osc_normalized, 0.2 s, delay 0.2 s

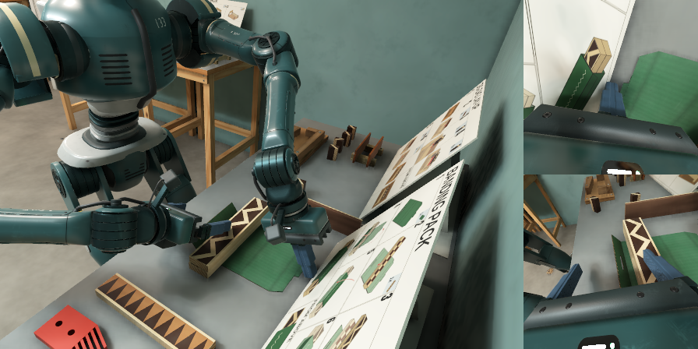R 398 -71 41, -10 88 -47, 98 16 10, 110. L 627 -10 17, 42 7 -90, -89 -16 -43, 0. Base. Camera 824 -413 500, -53 65 -54, 75 66 6

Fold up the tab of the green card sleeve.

[0.000, 0.000, 0.000, 0.000, 0.000, 0.000, -0.99, -0.036, -0.031, 0.012, 0.006, -0.005, -0.011, 1.00, 0.000, 0.000, 0.000]
